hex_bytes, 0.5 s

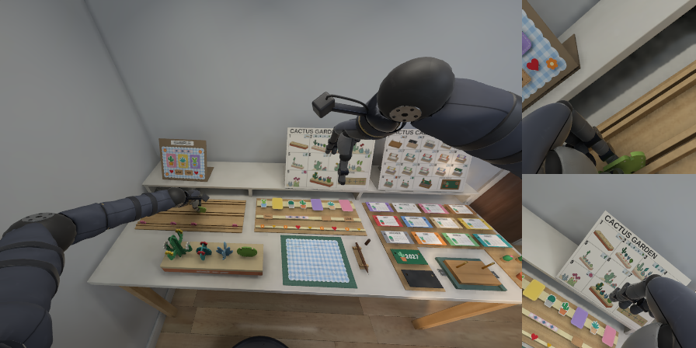R 184 262 339, 0 100 0, 8 0 100, 96, tips 15 -12 123, 21 106 124, 4 106 125, -13 107 122, -28 104 102. L -299 674 522, 0 100 0, 2 0 -100, 0, tips 15 -38 124, 17 -53 126, 6 -43 72, -10 -40 64, -21 -39 58. Base. Head 5 41. Camera 729, 0 66 75, 100 0 0

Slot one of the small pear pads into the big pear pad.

80080080080080080000080080080080080080080080080080080080080080080099A9615E1802828A0AFFF8008008007F680D7FA8017FE7CE8028057CF8027F17D3800800800800800
